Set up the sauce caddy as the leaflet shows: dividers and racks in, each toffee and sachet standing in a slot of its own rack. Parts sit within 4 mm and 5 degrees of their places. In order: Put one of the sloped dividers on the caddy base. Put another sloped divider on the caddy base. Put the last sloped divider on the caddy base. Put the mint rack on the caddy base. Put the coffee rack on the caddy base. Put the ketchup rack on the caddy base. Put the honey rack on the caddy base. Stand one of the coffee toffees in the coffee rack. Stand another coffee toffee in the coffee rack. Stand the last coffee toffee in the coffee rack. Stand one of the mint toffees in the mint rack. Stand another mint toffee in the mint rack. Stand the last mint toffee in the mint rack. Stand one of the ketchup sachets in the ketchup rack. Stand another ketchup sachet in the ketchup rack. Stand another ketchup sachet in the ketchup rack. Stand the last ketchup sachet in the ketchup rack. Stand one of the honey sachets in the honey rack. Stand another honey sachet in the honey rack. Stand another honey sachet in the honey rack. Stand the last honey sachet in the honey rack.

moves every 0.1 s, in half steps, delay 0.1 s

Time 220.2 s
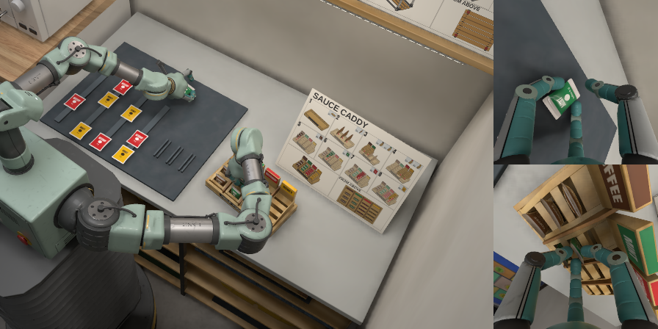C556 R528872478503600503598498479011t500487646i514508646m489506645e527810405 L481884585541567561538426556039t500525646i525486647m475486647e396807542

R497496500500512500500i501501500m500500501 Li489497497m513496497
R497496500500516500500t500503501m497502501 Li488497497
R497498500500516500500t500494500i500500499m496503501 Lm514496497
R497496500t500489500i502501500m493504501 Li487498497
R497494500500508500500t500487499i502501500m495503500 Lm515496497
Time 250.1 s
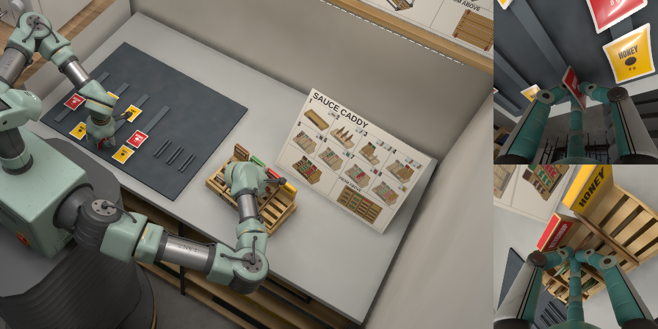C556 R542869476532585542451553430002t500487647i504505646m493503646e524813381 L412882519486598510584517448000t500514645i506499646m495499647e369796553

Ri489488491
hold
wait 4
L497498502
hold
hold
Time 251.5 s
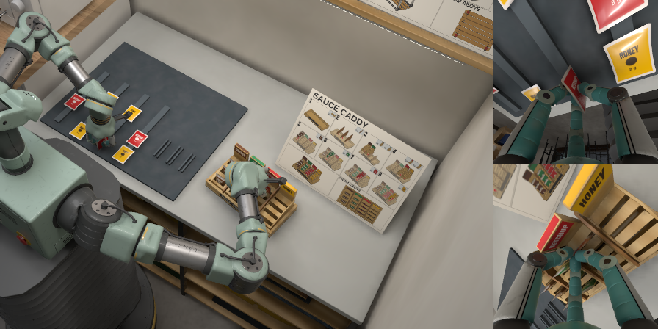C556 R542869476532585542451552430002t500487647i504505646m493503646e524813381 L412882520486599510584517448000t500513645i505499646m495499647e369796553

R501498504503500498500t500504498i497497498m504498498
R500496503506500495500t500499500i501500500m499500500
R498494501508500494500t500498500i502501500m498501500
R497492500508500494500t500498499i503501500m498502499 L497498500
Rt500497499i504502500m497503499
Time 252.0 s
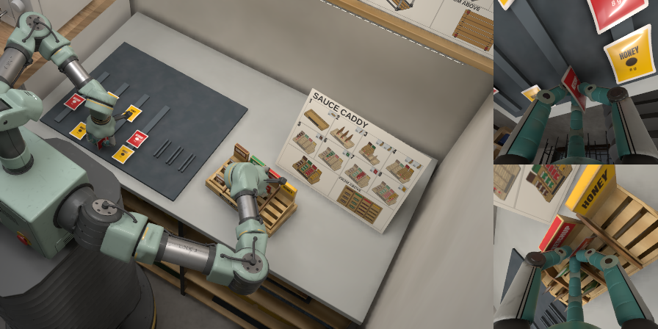C556 R542868476534583544453556432007t500484648i506507646m491504646e524814380 L412882520486598510584517448000t500513645i505499646m495499647e369796553

Rt500496499i509503500m495504500
Ri509502501m495504501
Rt500501500
Rt500502500i503500501
hold
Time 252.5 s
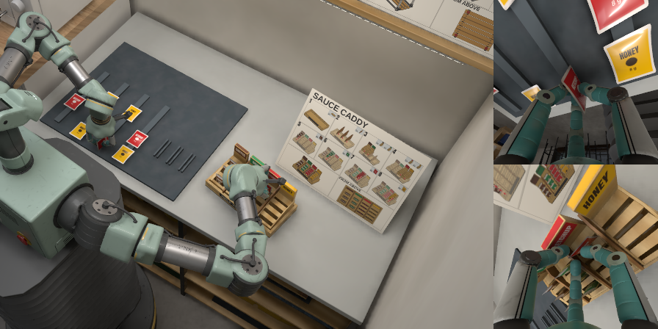C556 R542868476535582546453557433018t500482647i515509646m486508646e524814379 L412882520486598510584517448000t500513645i505499646m495499647e369796553

R496492498
R496472498 L497488500
R494448499t500499500i501500500m498501500 L499474498500502500500
R486428505498496507500 L508454497498506497500
R471420515493492518500 L525438493494514492500
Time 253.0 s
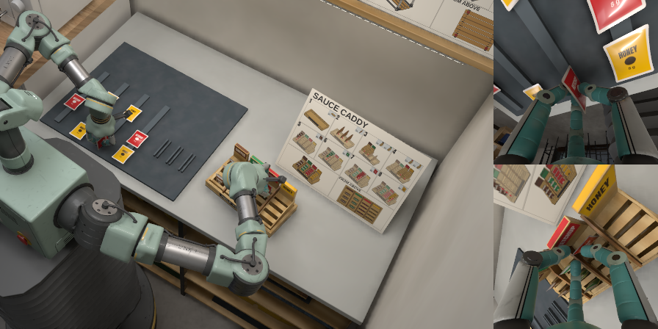C556 R542862476534582545453557432020t500482647i516509647m485509646e524812379 L412880520486599510583517447000t500513645i505499646m495499647e369794553

R443424531489482539500 L560434486487532480500
R414432546484474558500 L598436480481550466500
R393438558481466573500 L630440472479566453500
R381438565480462582500 L649444471480574445500
R375438567478458586500 L657444467486578440500
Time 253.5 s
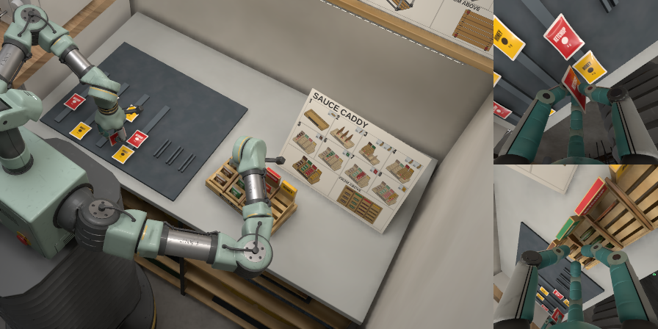C556 R526850485496592539449532420021t500481647i516509647m484509646e527808392 L431868515509600499563494423000t500513645i505499646m495499647e370790553

R372438566478458586500 L658446466491578436500
R375438564479460584500 L660446465497578431500
R383444561482464577500 L660448465502576428500
R407456547487472561500 L661448466508572425500
R434468533490480543500 L657450467514568426500
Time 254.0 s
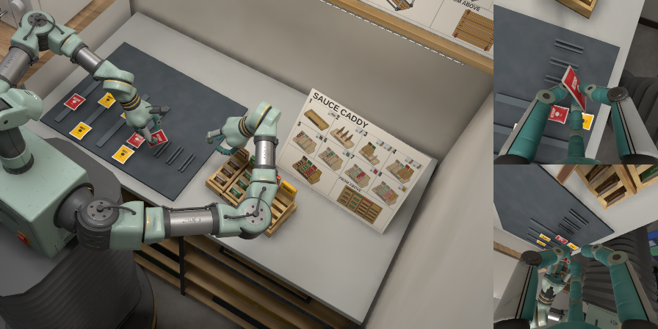C556 R502840497440578519464496407021t500481647i516509647m484509646e526807417 L464858508545587482509475404000t500513645i505499646m495499647e376796552

L634456470514556433500
R482490506 L604466475514542446500
L563478484509524465500
L532488493505512481500
L510494497
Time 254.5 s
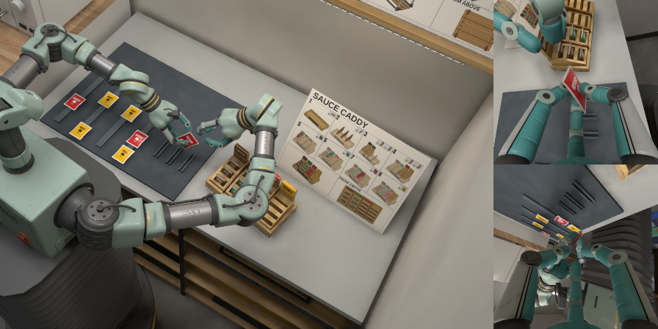C556 R498837499432572515469490405021t500481647i516509647m484509646e524808422 L484852503565571472476484404000t500513645i505499646m495499647e382803549

R496498501500500500500
hold
hold
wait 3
L495498496
hold
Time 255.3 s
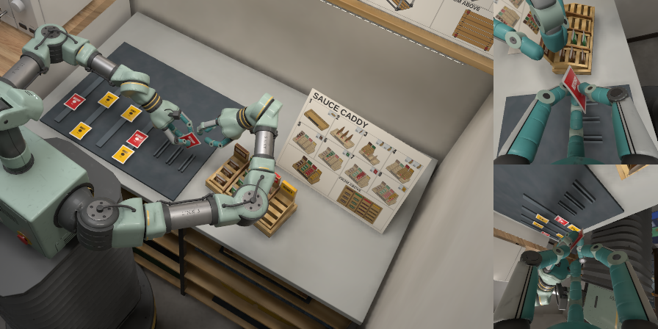C556 R498838499432572515469490405021t500481647i516509647m484509646e524808422 L484851503566570472475485404000t500513645i505499646m495499647e382803549

R496498498
hold
L497496500
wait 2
R494506495494506502500
R488518491490512503500
R479532489485518504500
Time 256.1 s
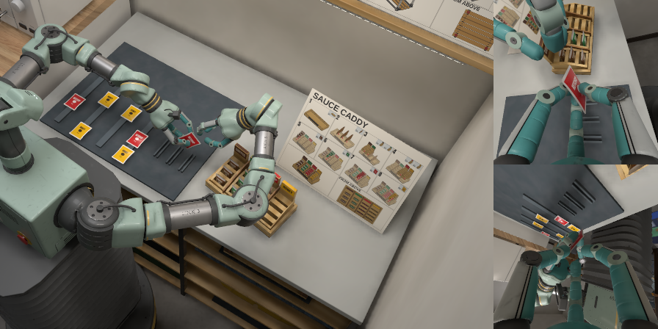C556 R498838499432571515468489406021t500481647i516509647m484509646e524809421 L484851503566570472475485404000t500513645i505499646m495499647e382803549

R471542489485518504500
R465542494488514504500
R466536499t500504500i496498500m503498500
R474524502t500505500i495498500m504498500
Rt500505500i495498500m504498500
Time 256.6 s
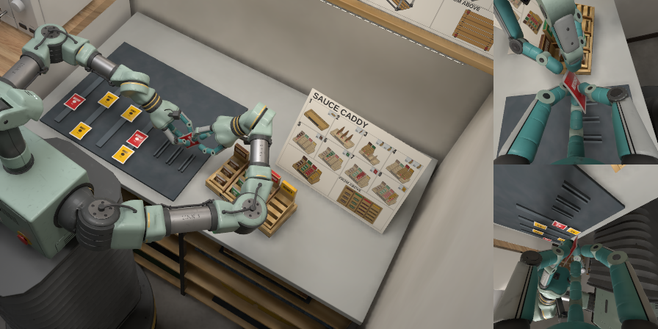C556 R493846498431571515460481410018t500483647i515508647m485509646e524815419 L484851503566570472475485404000t500513645i505499646m495499647e382803549

Rt500505500i495497500m504498500
Rt500505500i495497500m504498500
Rt500501500i495497500m504498500
Rt500499500i495497500m504497500
Ri499499499m504497500
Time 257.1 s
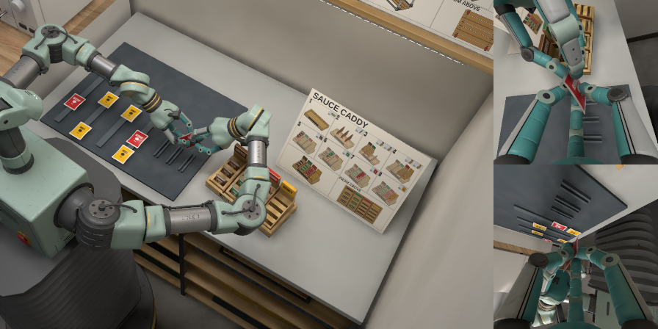C556 R492847498431571515460480411006t500488647i508505647m490506647e524815419 L484851503566570472475485404000t500513645i505499646m495499647e382803549

Rm504497500
Rm505497500
Rt500506497i492495496m505497496
Rt500511495i486492493m510494492
Rt500514493i482490490m514492489 Lt500485492i477511483m523512482
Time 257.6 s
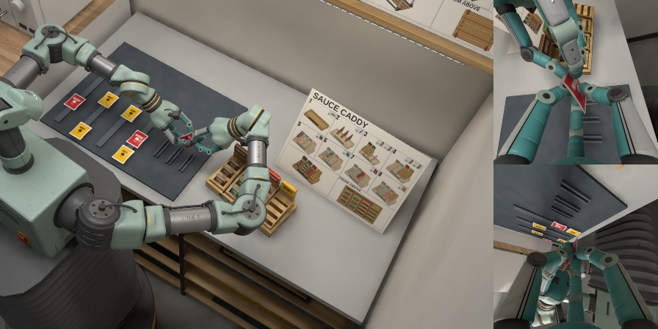C556 R492847498431571515460480411002t500487647i507503646m494503647e524815419 L484851503566570472475485404000t500513645i505499646m495499647e382803549

R496494498i484491490 L496496498t500495497i492504495m508504495
R496492498t500512494 L496494498t500501500i501500500m499500500
R496490498 L496490498t500502500i502499500m498499500
R497488500 L496488498t500503500i502499500m497499500
L488486501t500503499i503498499m497498499
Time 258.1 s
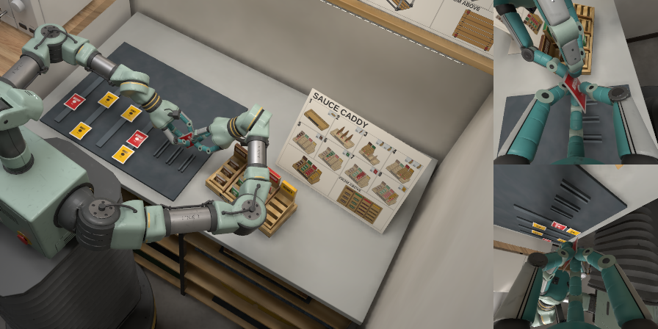C556 R492847498431571515460480411000t500489646i505503646m494503646e524815419 L484851503566570472475485404005t500516645i508498647m493498647e382802549

R500492500 L479480506t500503500
R506494498 L458466515t500501500m498499500
R517494492499500496500 L440452521t500498500
R540494479493502485500 L427442524t500495500
R566496464488506469500 L420440524498500501500t500499501i507496501m493496500
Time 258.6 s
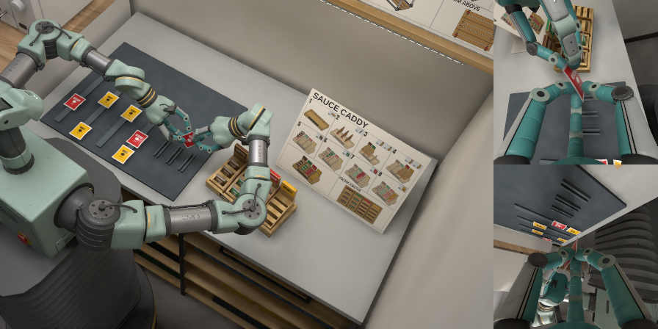C556 R493846497432571515460480411000t500489646i505503646m494503646e524813419 L478845505566570472475485404010t500517645i510496646m490496647e374798552

R596498444480510448500 L412454520496494508500t500511502i515490501m484490500
R619500428473514430500 L403476515494488515500t500521501i522486500m478486500
R633502417471516416500 L382502508491480525500t500520501i518488500m481488500e417474511
R641504411471518411500 L361524504487474533500t500513500e408478508
R641506411473520410500 L343538503487468538500
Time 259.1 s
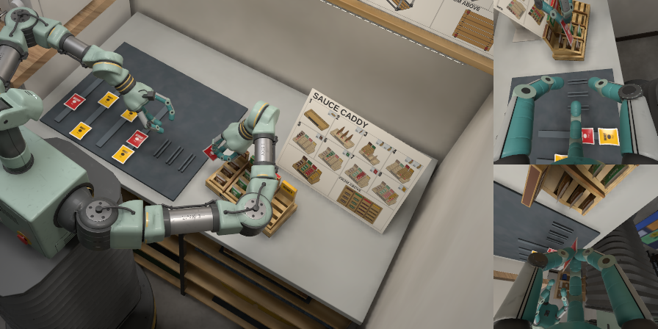C556 R515847485465593507446486417000t500489646i505503646m494503646e527799410 L460840509562574474483480403054t500536647i530483647m470483647e358792555

R636512415475520413500 L332548501487464543500
R612524429481516426500 L329548501489460544500
R584538448487512444500 L330550503490458543500
R548548468493506465500 L335550509492456542500
R523548484 L342550521493456541500
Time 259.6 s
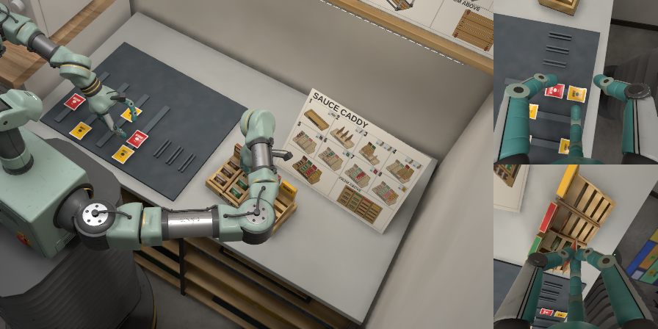C556 R539852470513599494434504425000t500489646i505503646m494503646e528795403 L428850511546587481514472405061t500539647i533481647m466481647e337791555

R508534494 L357550547495456542500e406498479
R500520497 L372550576496454541500e413498476
R499506498499500498500 L390550606498454540500e424494478
L403550626502452539500
L411548640504452538500
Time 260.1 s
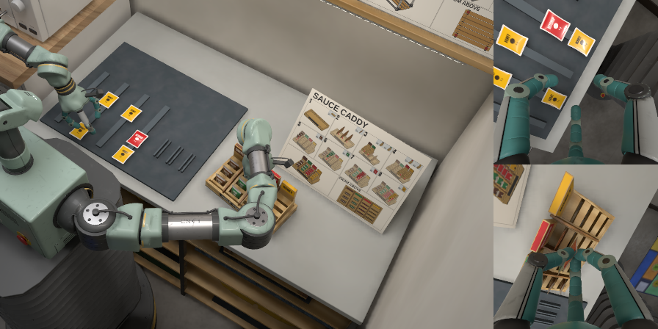C556 R541858469519598493434507425000t500489646i505503646m494503646e528797403 L402860524526596490549478415062t500539647i533481647m466481647e320791550

L415550645507452538500
L415550645510452535500
L417548640511454534500
L425542626512458529500
L437536605511464524500
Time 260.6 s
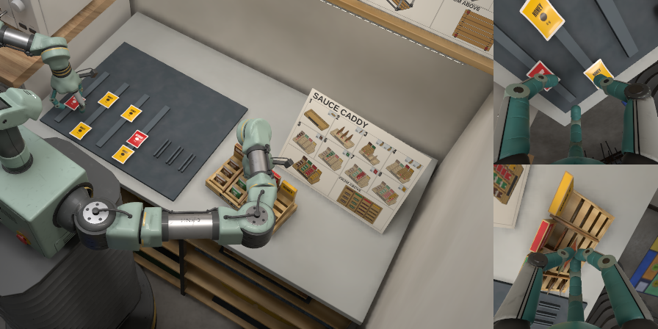C556 R541858469519598492434507425000t500489646i505503646m494503646e528797403 L386870552504600499576496435062t500539647i533481647m466481647e315792549

L456524574508476517500
L473514544506486511500
hold
hold
hold
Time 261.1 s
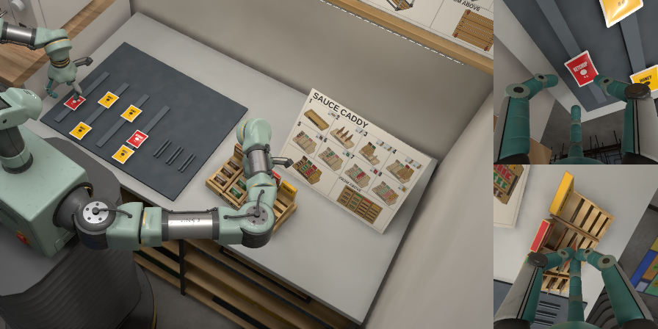C556 R541858469519598492434507425000t500489646i505503646m494503646e528797403 L378875565494600503584506446062t500539647i533481647m466481647e316792549

hold
hold
hold
L502496499
R502498499
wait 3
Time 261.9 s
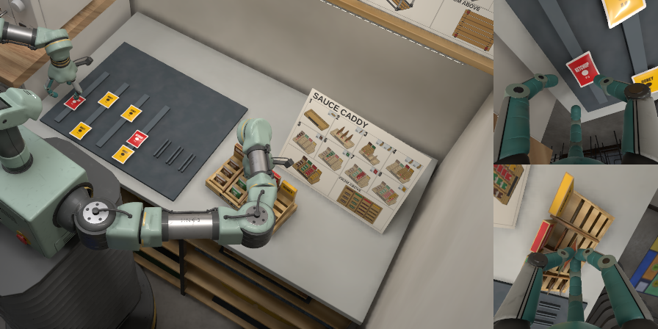C556 R541858469519598492434507425000t500489646i505503646m494503646e528797403 L379874565494600503584507446062t500539647i533481647m466481647e317792549

R499500498500502503500 L499508498
R499502498499504508500 L499520498
R499508498499506511500 L498538497502498499500
R502512499497508512500 L498548497
R503520500 L498546497
R502524503 L498536497
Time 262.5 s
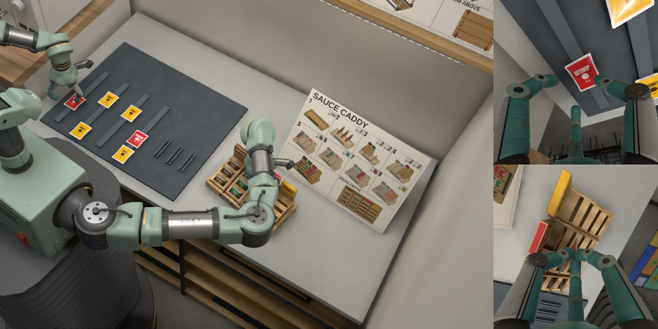C556 R541859469513599491432502427000t500489646i505503646m494503646e528798404 L379880565494600504584507447062t500539647i533481647m466481647e317796550

R496522505 L499522498
R494516505502500503500 L500512497t500496500i496502500m504502500
R497514500510500510500 L502504496501500502500t500495500
R504516492518500517500m513492491 L504502495t500499500i492504500m508504500
R507524487526502518500 L508502494t500498499i497502499m503502499
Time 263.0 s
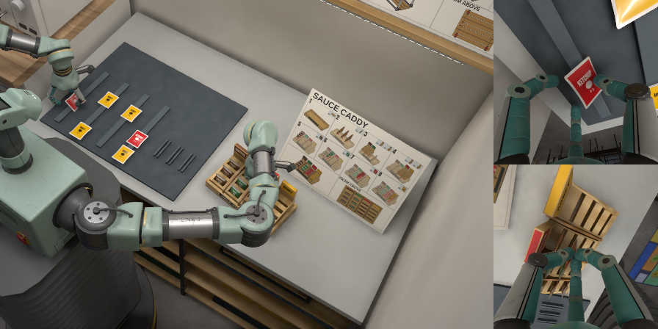C556 R541862470509599493431501428000t500489646i505503646m494504646e528800403 L379884565495600504584507447056t500537647i530482647m469482647e319797550

R508528484533504510500 L511502491501500504500t500495499i495503498m505503498
R502534483537508492500 L515498491505500509500t500492499i494504498m506503498
R496538485538510478500 L517494489507500512500
R496542485538514468500 L517492489508500514500t500495499m504502499
R496536488538514468500 L517490489510500513500t500495499i497502499m504502499e545484513
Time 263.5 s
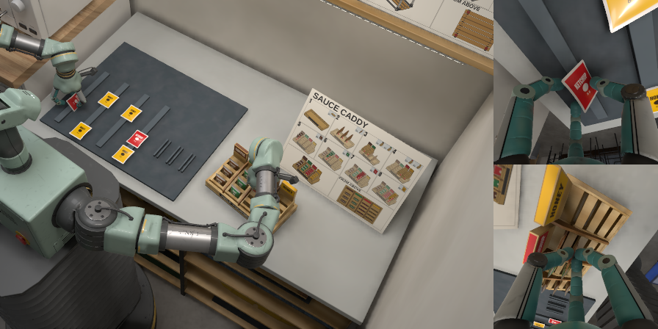C556 R542867468511598514429518432001t500488646i505503646m495505646e527806388 L381884563490599506584512447040t500531646i522487645m477486645e324797552

R497526492529510475500 L517490489t500495499i496502499m504503499
R496518495519506485500 L515490491504500505500t500495499i495503499m505503499
L514490492t500495499i494503499m505503499
R500510500505502496500 L511492494t500499502i501500503m499500503
L506494495i501499503m499499503
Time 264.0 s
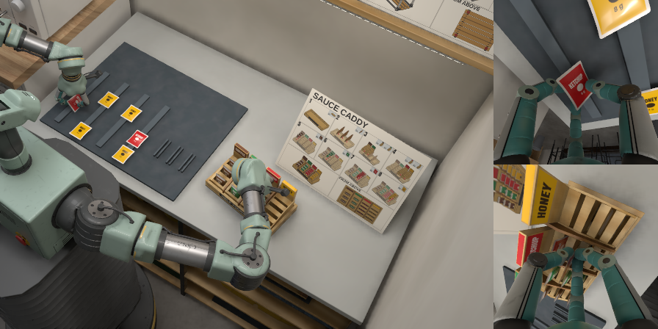C556 R542869467525593528429537441001t500488647i506503647m496506645e525808381 L384883561486598510584517448026t500524644i517490644m483490643e329795553

Lt500499502i500500502m499500502
Lt500496501i497502501m503502501
R496498501 Lt500495500i496502500m504502500
Lt500495500i496502500m504502500
Lt500495500i495503500m505503500
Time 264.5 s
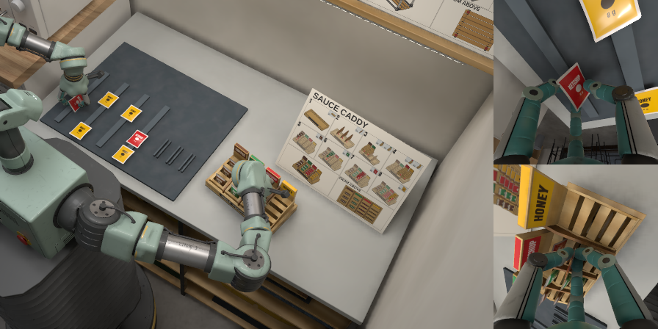C556 R543871467526592528429538441000t500489646i506502646m496505645e525809380 L385882561485598510583517448022t500520647i516491647m484491647e329794553

Lt500495500
Lt500495500i496503500m504502500
Lt500499500i495503500m505503500
Lt500501500i495503500m505503500
Li495503500m505504500
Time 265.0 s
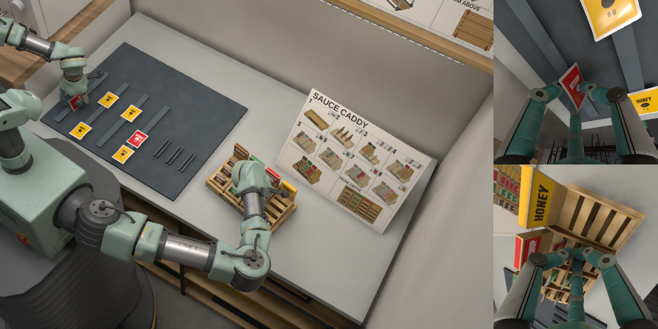C556 R543871467526592528429538441000t500489646i506502646m496505645e525809380 L385882561486598510583517448011t500516647i510495647m489493647e329794553

Li495503499m506504499
Lm506504499
Lt500491496i490506493m511506493
Lt500483492i481510486m519511486
Lt500479488i476513480m524513479
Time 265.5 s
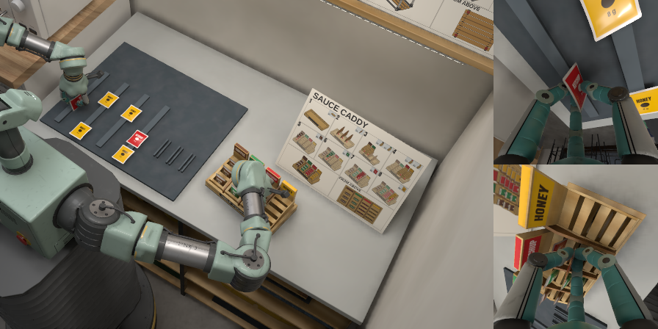C556 R543871467526592528429538441000t500489646i506502646m496505645e525809380 L385882561486598510583517448002t500515646i506499646m494497647e329794553

Li476512481
Lt500480489i475513480m524513480
hold
Lt500480489m525513480
Lt500480488i474513479m525513479
Lt500479488i474514478
R496498501499500498500 Lm526514478
R496498501496502495500
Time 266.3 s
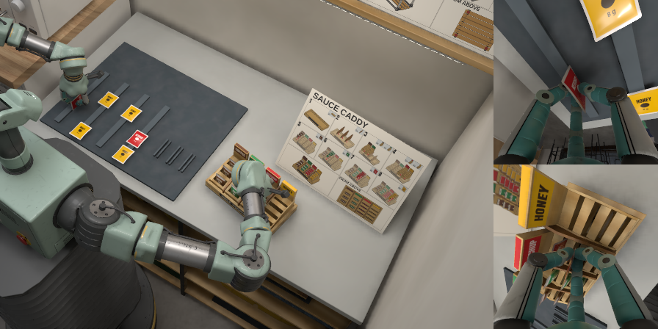C556 R543871467526592528429538441000t500489646i506502646m496505645e525809380 L385882561486598510584517448000t500513645i505499645m495498645e329794553

R496496501491504492500
R496492501486508485500
R497492502483510481500
R495494504481512479500
R495498506481514479500
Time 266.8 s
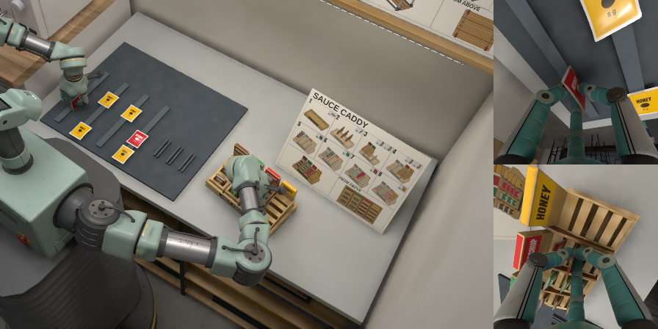C556 R543870467535592519429539441000t500489646i506502646m495505645e526809386 L385882561486598510584517448000t500513645i505499645m495498645e329794553

R493504508483512485500
R496506508487510493500t500511495i486493491m511492493
R498508507489506499500t500512494i484492490m512491492
R498508507
hold
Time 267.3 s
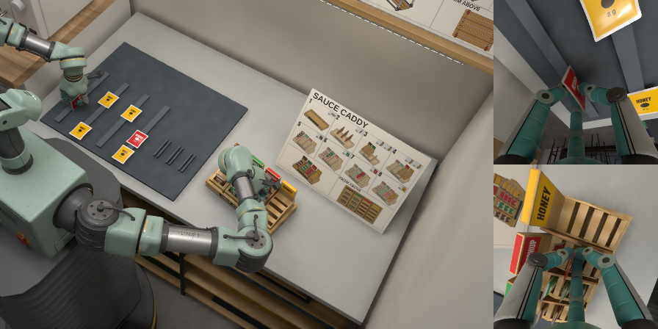C556 R543871468541591508428538442000t500488647i506502647m496505645e527809393 L385882561486598510584517448000t500513645i505499645m495498645e329794553

hold
hold
hold
R497496502
R497490502
R499488498499498498500
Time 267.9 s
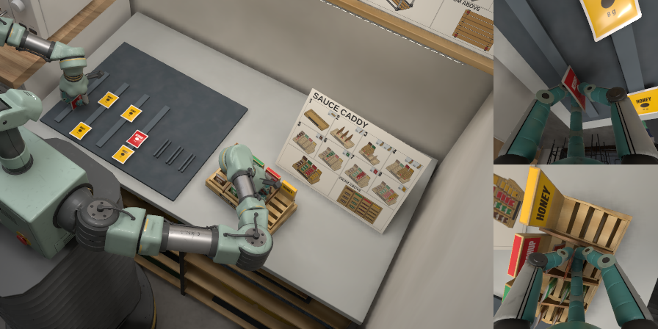C556 R543871468541591507427537442001t500488647i507502647m496505645e527809394 L385882561486598510584517448000t500513645i505499645m495498645e329794553

R500486497498498497500
R502490496496498495500
hold
R502494496498500497500t500511494i486493491m509492493
Rt500509496i488495493m507493495
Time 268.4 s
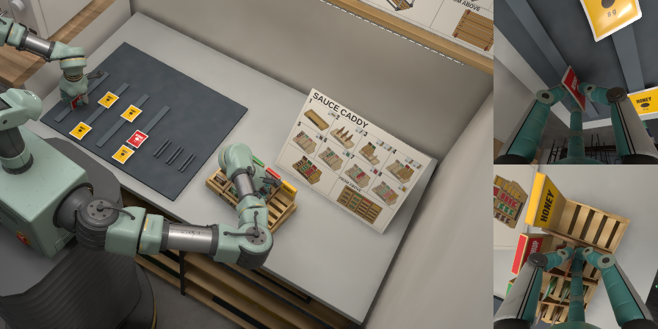C556 R543870467542590506429537441000t500488647i506502647m496505645e527808394 L385882561486599510584517448000t500513645i505499645m495498645e329794553

hold
hold
Rt500509495
hold
hold
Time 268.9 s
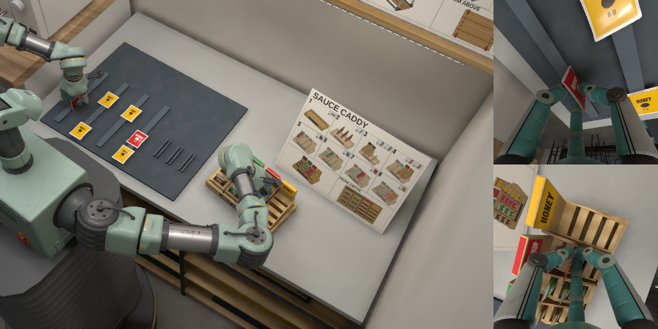C556 R544870467543590505429537441001t500488647i506502647m495505645e527808395 L385882561486599510584517448000t500513645i505499645m495498645e329794553

R500498497498500497500
R501498494496500495500
R501498494496500495500
R499498496496500495500
R496500501493502491500e502488529
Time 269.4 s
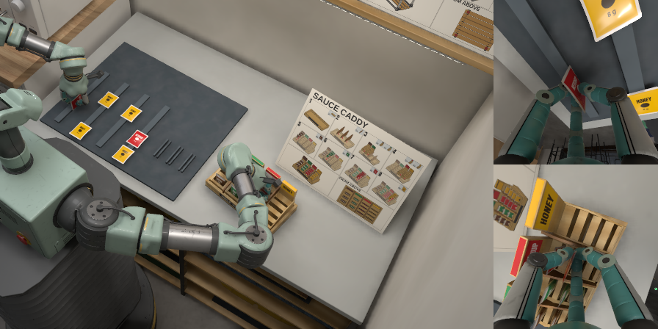C556 R544870467545589503429538440001t500488647i506502647m495505645e527808395 L385882561486599510584517448000t500513645i505499645m495498645e329794553

R491502505487502483500e502480552
R489502509481502479500e503464569
R489504509480502477500e500454581
R493506508485502484500e499462567
R496508505491502489500e498472547
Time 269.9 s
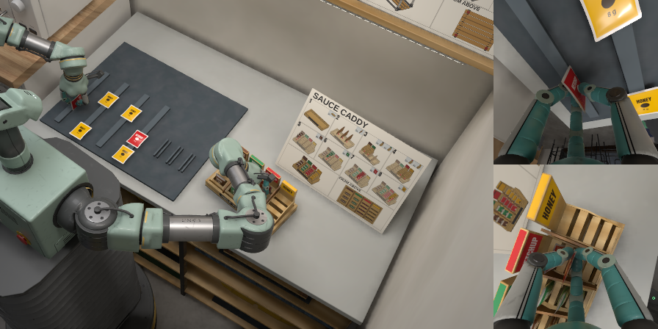C556 R543871468555584494433539437001t500488647i506502647m495505645e528801406 L385882561486599510584517448000t500513645i505499645m495498645e329794553

R500508503e497484532
R498506501e497492522
Re498494514
hold
hold
